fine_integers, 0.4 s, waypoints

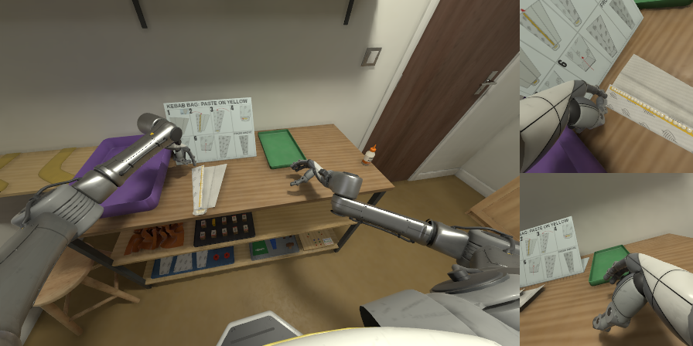R 619 -289 72, 39 68 -62, 90 -41 12, 75, tips 11 5 134, 25 96 136, 7 96 135, -12 97 131. L 773 179 70, -30 16 -94, -83 44 34, 0, tips 27 -84 102, 31 -119 131, 5 -43 69, -10 -41 64. Base. Head -14 44. Camera 135 -21 603, 69 -17 -70, -24 -97 0
61921,-28876,7228,-20891,-14290,-10986,7493,1106,487,13434,2485,9593,13569,660,9606,13543,-1180,9678,13144,77317,17927,6977,15099,-25129,-4437,0,2705,-8438,10195,3094,-11881,13138,549,-4322,6923,-1032,-4078,6360,0,0,0,-2392,7701

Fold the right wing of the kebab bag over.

63080,-12189,4982,-19525,-17995,-7930,7441,1087,498,13433,2483,9609,13568,658,9622,13545,-1177,9694,13144,77310,17954,6971,15099,-25126,-4428,0,2702,-8459,10263,3091,-11877,13141,571,-4338,6869,-1036,-4043,6393,-12,-10,4,-2389,7701
